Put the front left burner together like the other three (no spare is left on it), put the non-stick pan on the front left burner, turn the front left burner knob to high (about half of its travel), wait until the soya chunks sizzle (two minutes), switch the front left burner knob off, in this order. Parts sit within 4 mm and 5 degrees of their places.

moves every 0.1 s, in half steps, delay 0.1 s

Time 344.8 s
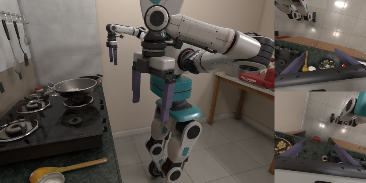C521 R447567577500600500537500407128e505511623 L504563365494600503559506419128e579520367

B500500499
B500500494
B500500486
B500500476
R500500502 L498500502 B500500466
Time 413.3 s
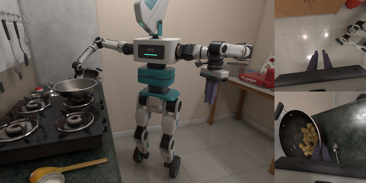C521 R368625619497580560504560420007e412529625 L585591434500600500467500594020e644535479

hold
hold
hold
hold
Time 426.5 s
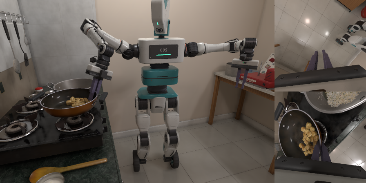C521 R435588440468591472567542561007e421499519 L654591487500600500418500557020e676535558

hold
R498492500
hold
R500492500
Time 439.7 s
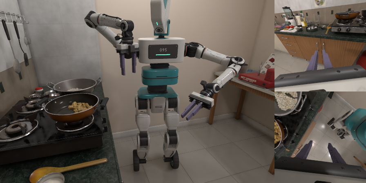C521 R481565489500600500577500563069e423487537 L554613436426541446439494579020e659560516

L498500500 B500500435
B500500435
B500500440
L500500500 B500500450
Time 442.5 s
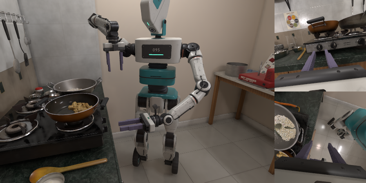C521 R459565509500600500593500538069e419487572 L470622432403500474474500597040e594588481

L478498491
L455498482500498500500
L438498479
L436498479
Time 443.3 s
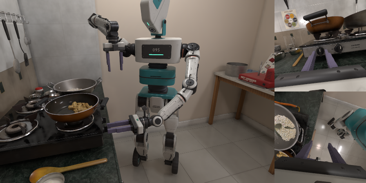C521 R459565509500600500593500538069e419487572 L455621427403499474474500597040e573585481

L500500498
hold
hold
L500500500500500498460
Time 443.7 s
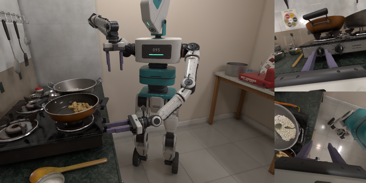C521 R459565509500600500593500538069e419487572 L453622426404500474474500596040e572585481

hold
L500500500500500500500
hold
hold
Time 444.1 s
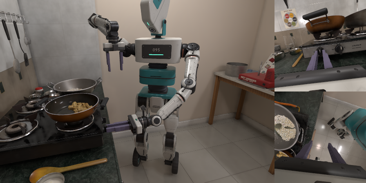C521 R459565509500600500593500538069e419487572 L453621426404500474474500596011e572584481

hold
L500500500502500500500
L500500500508500503500
L500502500517500504500
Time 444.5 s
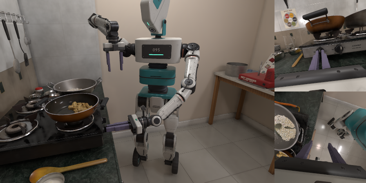C521 R459565509500600500593500538069e419487572 L453621426404500474474500596011e572584481

L500502500525500506500
L500502500534500509500
L500502500538500511500
L500502500538498511500
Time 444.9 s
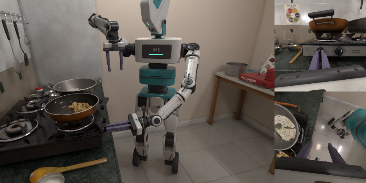C521 R459565509500600500593500538069e419487572 L453621426403500474474482595011e572584481

L500502500538498511500
L500502500538500509500
L500502500538500509500
L500502500538500509500
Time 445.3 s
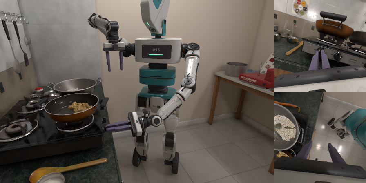C521 R459565509500600500593500538069e419487572 L453621426404500474476455586011e572583480

L500502500536498509500
L500502500536498509500
L500502500538500509500
L500502500538500511500
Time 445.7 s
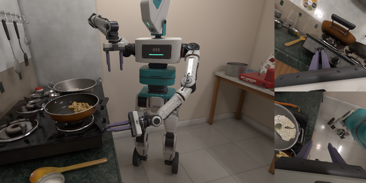C521 R459565509500600500593500538069e419487572 L453622426404501474480432570011e572582480

L500502500538500509500
L500502500538500509500
L500502500538500509500
L500502500536500509500
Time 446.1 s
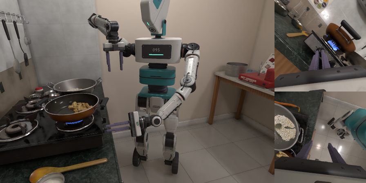C521 R459565509500600500593500538069e419487572 L453622426403500474487413548011e571581479

L500502500536500509500
L500502502538500509500
L500502502538500509500
L500502502536500509500
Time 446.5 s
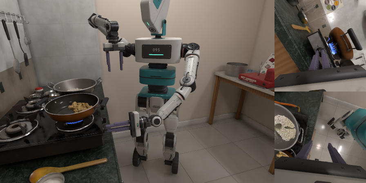C521 R459565509500600500593500538069e419487572 L453622426403500474493403523011e571580479

L500502502529500506500
L500502502521500505500
L500502502512500502500
L500502502504500499513
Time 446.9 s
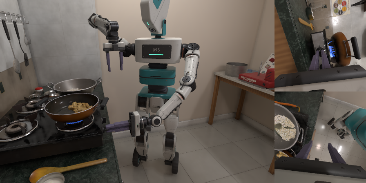C521 R459565509500600500593500538069e419487572 L453622426403500474499400502011e571580479

hold
hold
hold
hold
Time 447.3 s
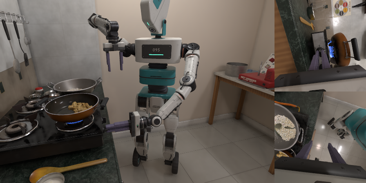C521 R459565509500600500593500538069e419487572 L453622426403501474499400500016e571580479

hold
L500498498
hold
hold
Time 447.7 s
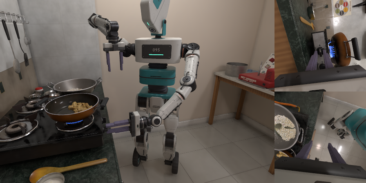C521 R459565509500600500593500538069e419487572 L453622427403501474499400500024e571580479

hold
hold
hold
hold
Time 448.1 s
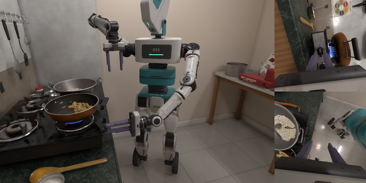C521 R459565509500600500593500538069e419487572 L453622426403501474499400500024e571580478

hold
hold
hold
hold
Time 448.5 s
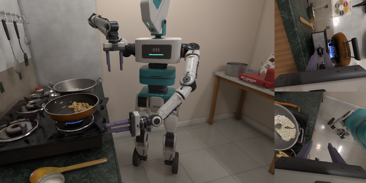C521 R459565509500600500593500538069e419487572 L453622426403501474499400500024e571580478

hold
hold
hold
hold
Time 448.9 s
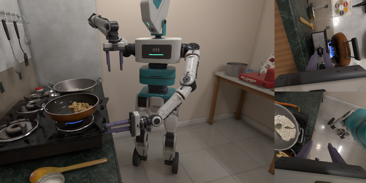C521 R459565509500600500593500538069e419487572 L453622426403501474499400500024e571580478

hold
hold
hold
hold
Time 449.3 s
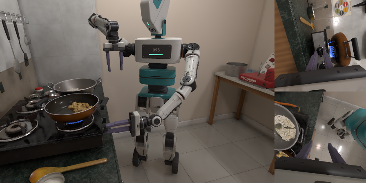C521 R459565509500600500593500538069e419487572 L453622427403501474499400500024e571580478

hold
hold
hold
hold
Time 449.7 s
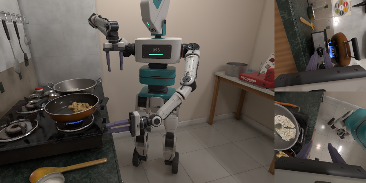C521 R459565509500600500593500538069e419487572 L453622427403501474499400500024e571580478

hold
hold
hold
hold
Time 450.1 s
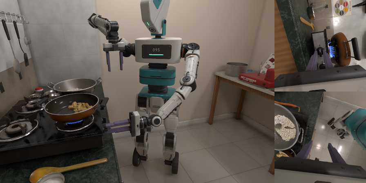C521 R459565509500600500593500538069e419487572 L453622427403501474499400500024e571580478

hold
hold
hold
hold
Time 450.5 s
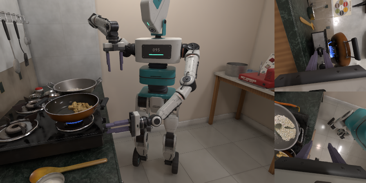C521 R459565509500600500593500538069e419487572 L453622426403501474499400500024e571580478

hold
hold
hold
hold
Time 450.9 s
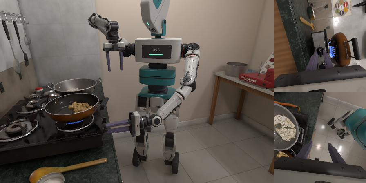C521 R459565509500600500593500538069e419487572 L453622426403501474499400500024e571580478

hold
hold
hold
hold
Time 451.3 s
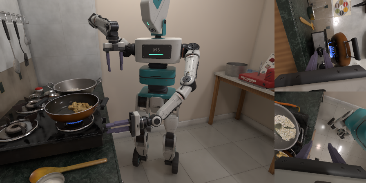C521 R459565509500600500593500538069e419487572 L453622426403501474499400500024e571580478

hold
hold
hold
hold
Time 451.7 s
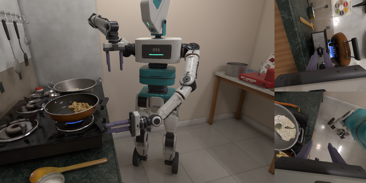C521 R459565509500600500593500538069e419487572 L453622426403501474499400500024e571580478

hold
hold
hold
hold
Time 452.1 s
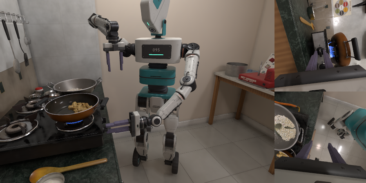C521 R459565509500600500593500538069e419487572 L453622426403501474499400500024e571580478

hold
hold
hold
hold
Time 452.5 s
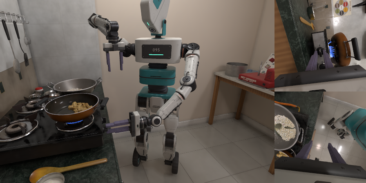C521 R459565509500600500593500538069e419487572 L453622426403501474499400500024e571580478

hold
hold
hold
hold
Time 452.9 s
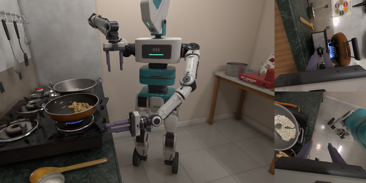C521 R459565509500600500593500538069e419487572 L453622426403501474499400500024e571580478

hold
hold
hold
hold
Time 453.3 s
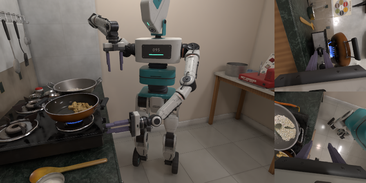C521 R459565509500600500593500538069e419487572 L453622426403501474499400500024e571580478

hold
hold
hold
hold
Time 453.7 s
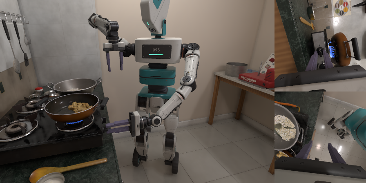C521 R459565509500600500593500538069e419487572 L453622426403501474499400500024e571580478

hold
hold
hold
hold
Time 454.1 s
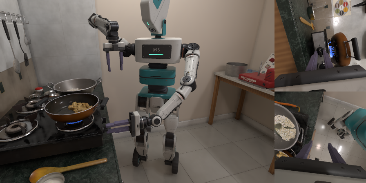C521 R459565509500600500593500538069e419487572 L453622426403501474499400500024e571580478

hold
hold
hold
hold
